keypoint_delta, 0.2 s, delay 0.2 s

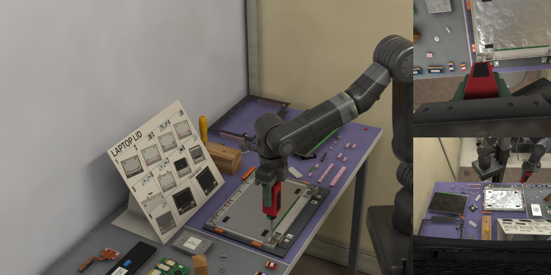R 119 957 1230, 0 100 0, 54 0 84, 42. Base. Camera 1142, -4 52 86, 100 7 0

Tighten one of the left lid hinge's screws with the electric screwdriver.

R500506500507500509496500492 B500500500
